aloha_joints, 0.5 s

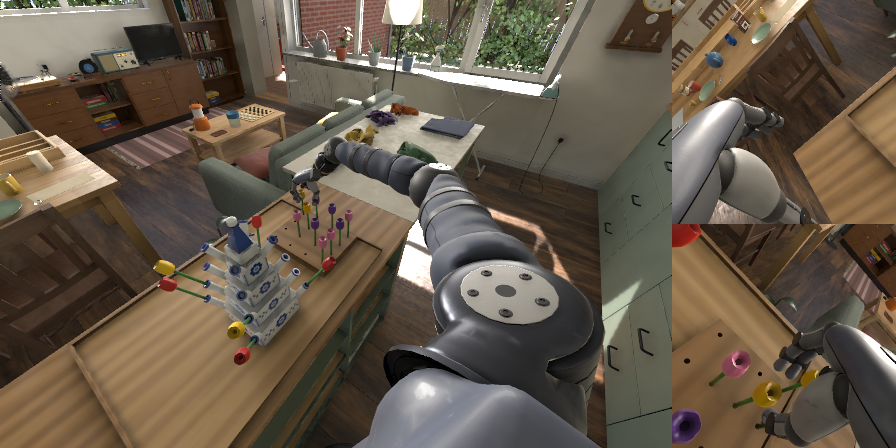R joints 67 56 -70 53 99 -50 -34, 653 -479 176, 0 0 -100, 93 36 0, 39, tips 15 20 124, 24 74 125, 7 74 125, -10 41 66, -21 39 59. L joints 81 58 -48 109 69 -98 41, 534 295 454, 0 0 -100, -100 0 0, 96, tips 15 12 123, 21 -106 124, 4 -106 125, -13 -107 122, -28 -104 102. Torso joints 826. Base. Head -46 43. Camera 108 -60 703, 51 -52 -68, -72 -70 0
[1.418, 1.015, -0.830, 1.907, 1.209, -1.716, 0.714, 1.00, 0.015, 0.012, 0.123, 0.021, -0.106, 0.124, 0.004, -0.106, 0.125, -0.013, -0.107, 0.122, -0.028, -0.104, 0.102, 1.170, 0.975, -1.229, 0.925, 1.735, -0.878, -0.595, 0.41, 0.015, 0.020, 0.124, 0.024, 0.074, 0.125, 0.007, 0.074, 0.125, -0.010, 0.041, 0.066, -0.021, 0.039, 0.059, 0.826, 0.000, 0.000, 0.000, -0.800, 0.751]

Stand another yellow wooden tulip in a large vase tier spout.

[1.418, 1.015, -0.829, 1.907, 1.209, -1.716, 0.714, 1.00, 0.015, 0.012, 0.123, 0.021, -0.106, 0.124, 0.004, -0.106, 0.125, -0.013, -0.107, 0.122, -0.028, -0.104, 0.102, 1.115, 0.935, -1.206, 0.859, 1.759, -0.842, -0.665, 0.28, 0.015, 0.025, 0.124, 0.024, 0.067, 0.125, 0.007, 0.066, 0.125, -0.010, 0.041, 0.066, -0.021, 0.039, 0.059, 0.826, 0.000, 0.000, 0.000, -0.798, 0.751]
